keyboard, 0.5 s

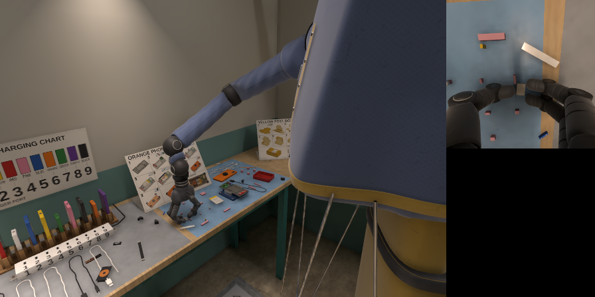R -207 674 947, 0 100 0, -80 0 -61, 17, tips 0 -21 159, 15 19 160, -15 19 160. Base. Camera 676, -2 33 94, 100 5 0

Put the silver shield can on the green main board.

> x14 thumb 0 6 0 index 0 -7 0 middle 0 -7 -1
